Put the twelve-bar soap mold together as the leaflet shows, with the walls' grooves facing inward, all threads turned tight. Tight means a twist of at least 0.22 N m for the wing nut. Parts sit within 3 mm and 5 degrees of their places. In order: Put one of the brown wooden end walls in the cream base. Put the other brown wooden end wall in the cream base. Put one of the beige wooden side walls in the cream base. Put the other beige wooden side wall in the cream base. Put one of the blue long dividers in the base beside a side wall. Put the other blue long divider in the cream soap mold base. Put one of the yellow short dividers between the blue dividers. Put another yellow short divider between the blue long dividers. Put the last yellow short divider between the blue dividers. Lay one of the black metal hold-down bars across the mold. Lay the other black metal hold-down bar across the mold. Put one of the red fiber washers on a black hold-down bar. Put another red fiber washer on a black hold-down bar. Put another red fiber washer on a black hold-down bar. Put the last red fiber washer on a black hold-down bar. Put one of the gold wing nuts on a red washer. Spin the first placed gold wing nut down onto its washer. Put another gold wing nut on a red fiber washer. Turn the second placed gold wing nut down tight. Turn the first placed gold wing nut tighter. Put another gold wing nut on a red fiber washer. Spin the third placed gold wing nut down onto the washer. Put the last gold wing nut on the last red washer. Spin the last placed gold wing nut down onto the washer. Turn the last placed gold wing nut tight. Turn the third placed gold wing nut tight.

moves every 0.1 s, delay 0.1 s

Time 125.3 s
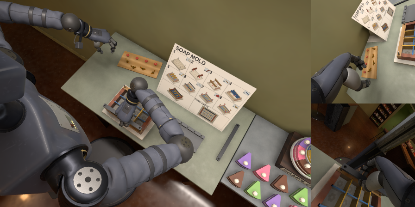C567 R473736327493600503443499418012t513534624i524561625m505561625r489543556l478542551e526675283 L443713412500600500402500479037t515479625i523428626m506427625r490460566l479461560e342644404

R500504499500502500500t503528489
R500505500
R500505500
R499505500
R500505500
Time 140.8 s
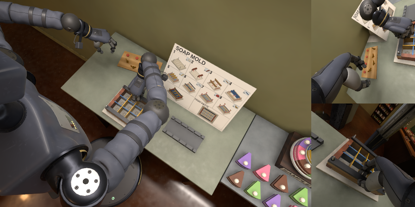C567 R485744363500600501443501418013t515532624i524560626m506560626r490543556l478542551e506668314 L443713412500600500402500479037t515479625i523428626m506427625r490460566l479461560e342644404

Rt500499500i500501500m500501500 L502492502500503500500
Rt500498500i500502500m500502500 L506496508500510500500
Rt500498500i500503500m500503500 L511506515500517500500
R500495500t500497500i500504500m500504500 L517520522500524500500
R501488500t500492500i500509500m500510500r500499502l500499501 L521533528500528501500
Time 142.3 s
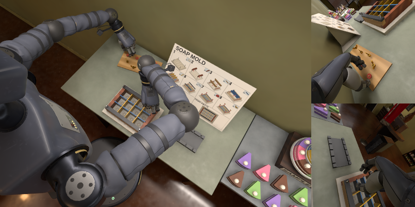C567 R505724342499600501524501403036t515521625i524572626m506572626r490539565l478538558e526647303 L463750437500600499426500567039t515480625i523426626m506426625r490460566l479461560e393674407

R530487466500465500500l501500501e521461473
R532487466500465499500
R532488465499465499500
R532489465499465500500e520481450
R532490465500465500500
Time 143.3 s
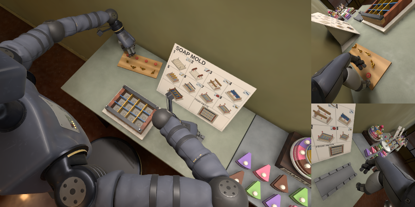C567 R538712306498600500600502498036t515521625i524572626m506572626r490540566l479539559e545625248 L462751438500600500426500567039t515480625i523426626m506426625r490460566l479461560e394674407

R529496467500464499500e466521404 Le500499501
R528498468500465500500e459517419
R525499473501469499500e462510440
R519503480501473499500
R513505487500481500500
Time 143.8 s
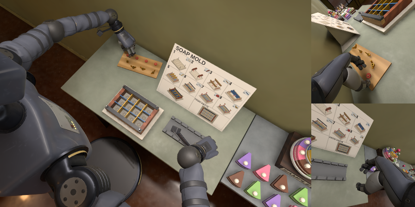C567 R552711291499600500583500556036t515521625i524572626m506572626r490540566l479539559e529634203 L462751437500600500426500567039t515480625i523426626m506426625r490460566l479461560e394674407

R509507492500490500500
R505506496500496500500
hold
hold
hold
hold
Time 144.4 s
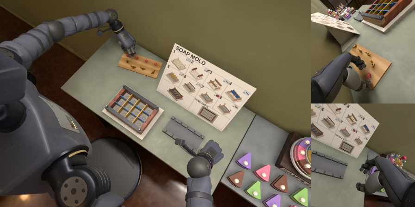C567 R555713288499600500574500567036t515521625i524572626m506572626r490540566l479539559e524635197 L462751438500600500426500567039t515480625i523426626m506426625r490460566l479461560e394674407

L500501500t500495500i500505500m500505500
L500502500t500493498i500504499m500503499r500500499l500500499
L500504500t500496500i500504500m500504500r499500500l500501500
L500505500499500499500t500494499i500503499m500502499r500500499
L500505500t501490498i500505499m500505499r500500498l500500498
L500505500t500501500i500501500m500501500r500499500l500499500
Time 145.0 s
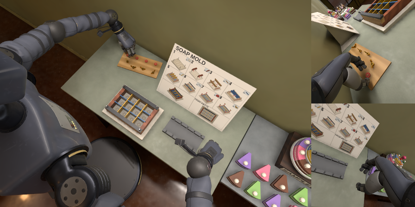C567 R555713288499600500574500567036t515521625i524572626m506572626r490540566l479539559e524635197 L462752438500600500426500567029t515474624i523431625m506431625r490460566l479461560e395674407

L501505500m500499501r500500501
L500505500l500500501
L500505500i500499500
L500505500
L500505500
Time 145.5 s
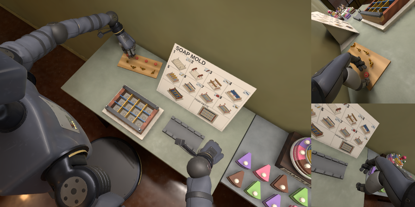C567 R555713288499600500574500567036t515521625i524572626m506572626r490540566l479539559e524635197 L462755438501600499426501567029t515475624i524432625m506431625r490460566l479461559e398676406

L500505500
L500505500
L500504500
L500504500
L500500500
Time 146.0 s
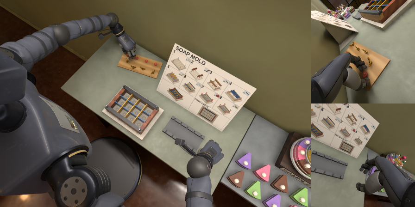C567 R555713288499600500574500567036t515521625i524572626m506572626r490540566l479539559e524635197 L463757438501600499426501567029t515475624i524431625m506431625r490460566l479461559e399676405

hold
hold
hold
Lt499500500
hold
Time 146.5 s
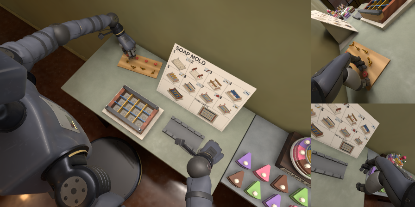C567 R555713288499600500574500567036t515521625i524572626m506572626r490540566l479539559e524635197 L463757438500600499426501567029t516475624i524431625m506431625r490460566l479461559e399676405

Lt500495500i500504500m500505500
L500499500t500495500
L499498500501500501500i500504500m500506500
Lt500496500i500504500m500506500
Lt500496500i500504500m500506500
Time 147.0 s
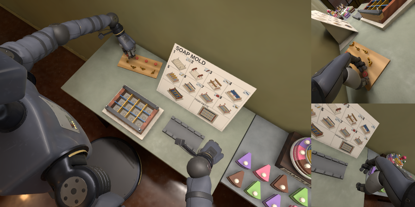C567 R555713288499600500574500567036t515521625i524572626m506572626r490540566l479539559e524635197 L462757438500600500426500567020t515471624i524436625m506437626r490460566l479461559e398676405

Li500504500m500506500
Lt500496500i500505500m500506500
Lt500501500i500505500m500501499
L500500500i500505500m500500499
Lt500497499i500501500m500503499
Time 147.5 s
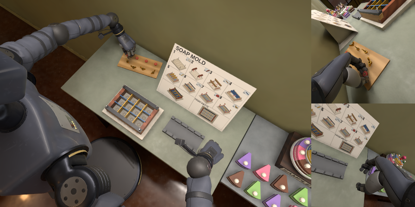C567 R555713288499600500574500567036t515521625i524572626m506572626r490540566l479539559e524635197 L462757438500600500426499567012t515468625i524441626m506442626r490460566l479461559e398676405

Lt500491498i500501499m500505499r500499499
Lt501490498r500500497l500500497
Lt500490498i499502499m500505498l501500497
Li499504499r500500497
Lr500500497l501499498
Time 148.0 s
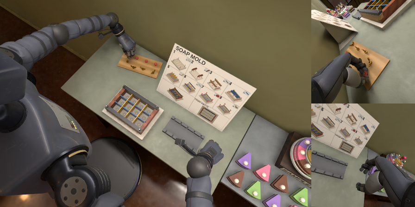C567 R555713288499600500574500567036t515521625i524572626m506572626r490540566l479539559e524635197 L462757438500600500426499567010t516467624i524441625m507443626r490460564l479461557e398676405

Lt500491497m499506497r500500497l500500498
Lr500500497l500500498
L500500499r500500497l500500498
hold
Lr500499497l500499498
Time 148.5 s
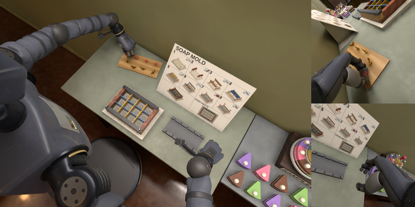C567 R555713288499600500574500567036t515521625i524572626m506572626r490540566l479539559e524635197 L462757438500600500426499567009t516467624i524442625m506444625r491460560l479460554e398676405

hold
L500500500
L500499500r499499499l500499499
L500494500
L499488499500501500500
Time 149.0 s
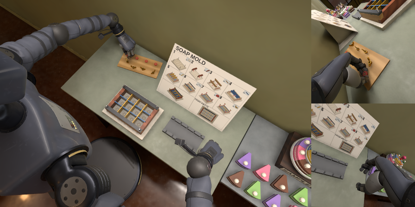C567 R555713288499600500574500567036t515521625i524572626m506572626r490540566l479539559e524635197 L462757437500600500426499567009t516467624i524442625m506444625r490459557l478459552e398676405

L498480494500503500500r500498499l500499499
L497474487500507500500
L494473474500513500500
L491475461500520500500
L488479451500524500500
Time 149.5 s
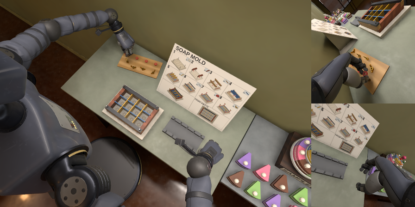C567 R555713288499600500574500567036t515521625i524572626m506572626r490540566l479539559e524635197 L461746432500600501433499575009t516467624i524442625m506444625r490457556l478458551e388673408

L487483447499524500500t500490497i499505498m500506497e481492503
L487487445499524501500t500489497m500507497
L488488445499524501500
L487490444499524500500
L487491444499524500500
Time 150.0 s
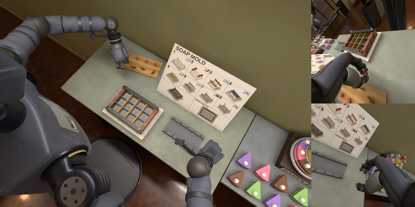C567 R555713288499600500574500567036t515521625i524572626m506572626r490540566l479539559e524635197 L455737404500600501472499596009t516467624i524442625m506444625r490457556l478458551e379670409

L487492444499524500500
L487493444500524501500
L487495444500524501500e512505499
L488496445499525500500
L489498447499525500500
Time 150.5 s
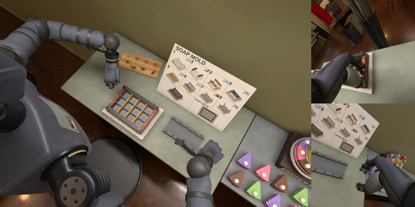C567 R555713288499600500574500567036t515521625i524572626m506572626r490540566l479539559e524635197 L448733374500600502516498599009t515467624i524442625m506444625r490457556l478458551e380672408

L488501449499524501500
L490505457500521501500
L492508468500518500500
L496510481499511500500
L498510492
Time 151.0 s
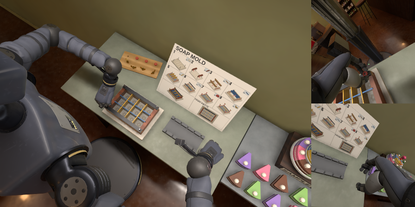C567 R555713288499600500574500567036t515521625i524572626m506572626r490540566l479539559e524635197 L443734350500600501554499584009t515467624i524442625m506444625r490457556l478458551e391678405

L499507498
hold
hold
hold
L500500501499500499500
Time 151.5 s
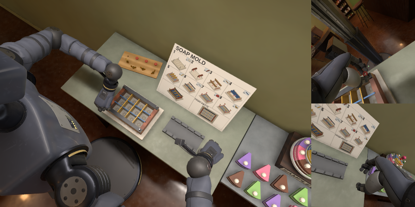C567 R555713288499600500574500567036t515521625i524572626m506572626r490540566l479539559e524635197 L442737347500600500557500582009t515467624i524442625m506444625r490457556l478458551e392680403

L500500501498500498500
L500500501496500497500
L500500501495500496500
L500501501496500497500
L500502500
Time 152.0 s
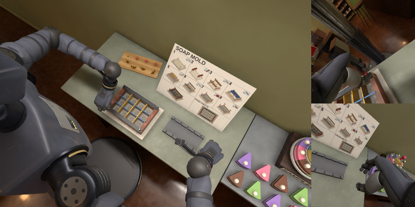C567 R555713288499600500574500567036t515521625i524572626m506572626r490540566l479539559e524635197 L443737348504600495557501582009t515467624i524442625m506444625r490457556l478458551e390680404

L500503500
L500504500
hold
L500501500
hold
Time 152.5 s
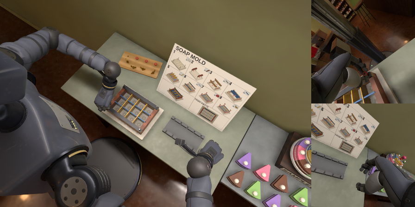C567 R555713288499600500574500567036t515521625i524572626m506572626r490540566l479539559e524635197 L443739348505600494557502582009t515467624i524442625m506444625r490457556l478458551e389680404

hold
L500501500
L500502500
L500503500
L500504500
L500505499
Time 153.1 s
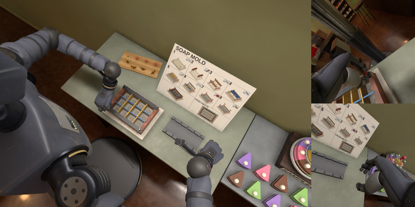C567 R555713288499600500574500567036t515521625i524572626m506572626r490540566l479539559e524635197 L443740348505600494557502582009t515467624i524443625m506444625r490457556l478458551e389681403

L500505499
L500504500
hold
hold
Lt500491498i499503499m500505498
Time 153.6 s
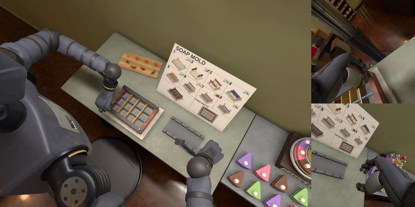C567 R555713288499600500574500567036t515521625i524572626m506572626r490540566l479539559e524635197 L443742347505600494557502582009t515467624i524443625m506444625r490457556l478458551e389681403

L500500500t500497499i500501499m500502499
Lt500501500i500499500m500499500
L500498500t500502500i500498500m500498500
L499493501t500503500i500496500m500496500
L499486502t500504500i500495500m500496500
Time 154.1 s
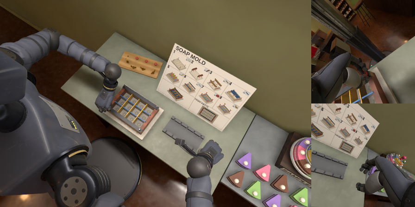C567 R555713288499600500574500567036t515521625i524572626m506572626r490540566l479539559e524635197 L443741347505600494557502582013t515469625i524441625m506443625r490457556l478458551e389681403

L501477505t500511500i500488501m500485500r500502504l501502503
L504471509500499500500t500509500i500488501m500486500r500501503l501503504
L510474520500494500500r500502507l500502504
L517482530501488501500r500500504
L522490538501479501500r500500504l500500502e493486508
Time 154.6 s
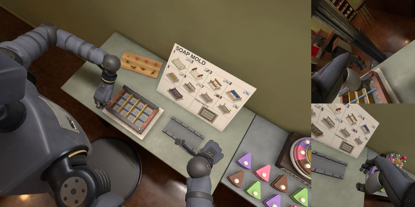C567 R555713288499600500574500567036t515521625i524572626m506572626r490540566l479539559e524635197 L445730352506600494554502584037t515479625i524428626m506428625r490459560l478460554e388676406

L525497542501471501500r500500502e489488507
L526502543500468501500r500500502l501500502
L525504542500467501500r500500502
L525506540501467500500r500500502l500500502
L525509540501467500500r500501501
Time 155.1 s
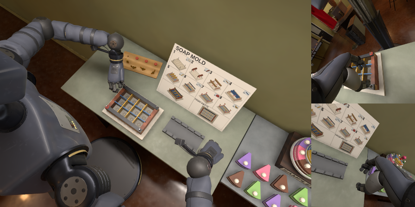C567 R555713288499600500574500567036t515521625i524572626m506572626r490540566l479539559e524635197 L457728374505600498507502600039t515480625i524427626m506427625r490459564l479460557e384672409

L525510539501467501500r500501501l500500502
L525511539500467501500
L526511538500467500500
L525512538501467501500l501501501e503501499
L524513537501467501500e504501499
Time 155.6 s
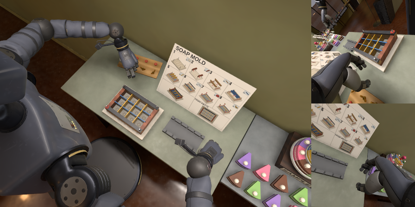C567 R555713288499600500574500567036t515521625i524572626m506572626r490540566l479539559e524635197 L471733396503600500448501586039t515480625i524427626m506427625r490460566l478460559e383673408

L524514536500466500500e508503499
L524515535500466500500
L523516535500466500500
L522516533500467500500
L520517529500469500500
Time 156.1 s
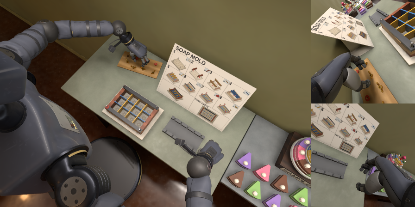C567 R555713288499600500574500567036t515521625i524572626m506572626r490540566l479539559e524635197 L483741416500600501408500539039t515480625i524427626m506427625r490460566l479461560e388675407

L516516523500473500500
L512515517500479500500
L508513509501487500500
L504511504501494500500
L502506501
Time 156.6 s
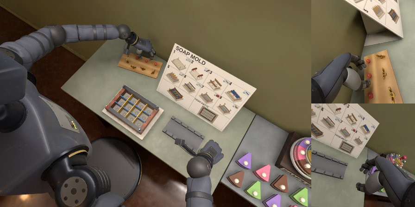C567 R555713288499600500574500567036t515521625i524572626m506572626r490540566l479539559e524635197 L490749427500600500400500496039t515480625i524427626m506427625r490460566l479461560e394678405

L500502501
L500500500
hold
Lt500495500i500506500m500504500
L500503499t500494500i500507500m500505500
L500507500t500494500m500505500
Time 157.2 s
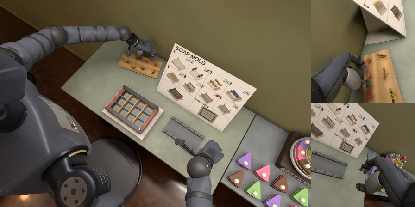C567 R555713288499600500574500567036t515521625i524572626m506572626r490540566l479539559e524635197 L491751428500600500400500495035t515478625i524429626m506428625r490460566l479461560e395679404

L500511500t500495500i500507500m500505500
L501513500t500495500i500507500m500505500
L500512500500500499500t500495500i500507500m500505500
L500508500t499495499i500507499m500505500
Lt499495500i500507500m500505500
